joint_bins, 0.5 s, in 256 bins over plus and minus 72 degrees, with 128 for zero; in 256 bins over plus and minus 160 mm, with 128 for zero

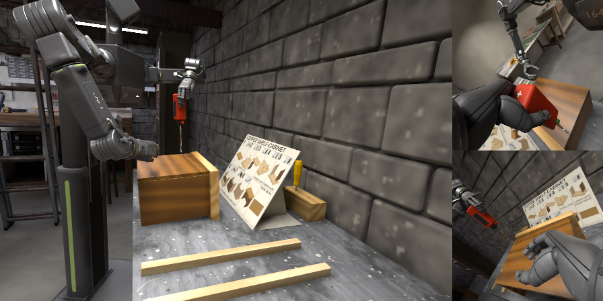R joints -52 108 -11 105 21 62 111, 283 -279 248, -47 85 -22, 88 45 -13, 30, tips 12 18 104, 18 61 105, 3 61 106, -10 62 102, -23 63 92. L joints 95 39 -87 127 100 -54 -4, 349 -12 388, -2 -3 -100, 3 100 -3, 30, tips 36 -19 102, 15 -66 105, 4 -57 103, -9 -36 47, -18 -35 42. Torso joints 842. Base. Camera 605 -1073 406, -6 98 -19, 100 7 5

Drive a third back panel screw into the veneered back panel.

128 128 128 128 128 128 128 94 128 128 128 128 128 128 128 128 128 128 128 128 128 128 128 128 128 127 128 127 128 129 46 128 128 128 128 128 128 128 128 128 128 128 128 128 128 128 128 128 128 128
